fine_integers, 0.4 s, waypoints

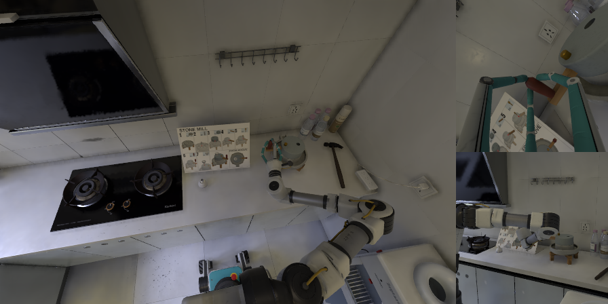R 670 -370 226, 97 -25 -6, -6 -1 -100, 26, tips 0 -18 197, 17 8 198, -20 7 199. Base. Camera 103 -21 1026, 56 -10 -82, -18 -98 0
66958,-37032,22606,-11335,14320,-13762,2562,0,-1768,19707,1653,810,19841,-2043,684,19903,0,0,0

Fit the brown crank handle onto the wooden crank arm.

66939,-36813,22515,-11341,14325,-13779,4025,0,-2693,19867,2368,1313,19904,-2474,1305,19887,-7,-3,2
